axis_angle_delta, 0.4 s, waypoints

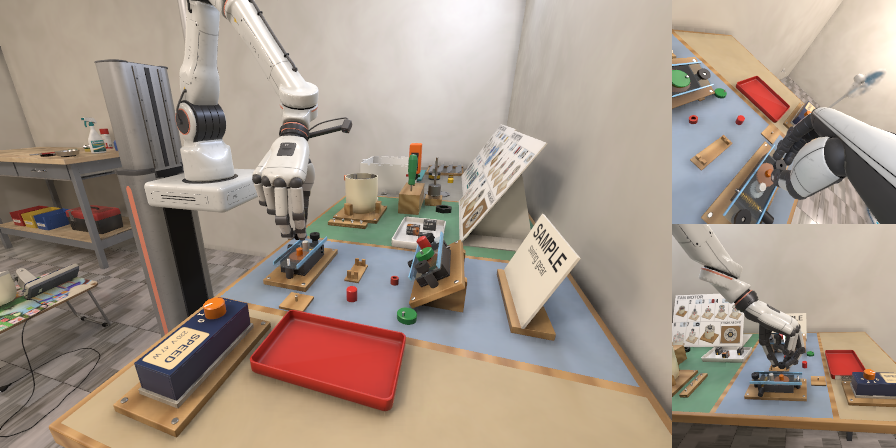R 490 -246 106, -1 1 -100, 15 -99 -1, 15, tips 22 48 176, 34 82 178, 9 86 178, -14 61 80, -31 60 73. Base. Camera 775 -805 340, -31 89 -34, 95 32 -3

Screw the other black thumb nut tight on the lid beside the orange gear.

position: -0.4 -4.8 -1.0; rotation: -0.04 -0.06 1.00 14.9; gripper: 0.0; thumb: 0.0 0.7 -0.2; index: -0.1 -0.4 -0.1; middle: 0.0 -0.3 -0.1; ring: 0.0 0.0 0.0; little: 0.0 0.0 0.0
base: 0.0 0.0 0.0
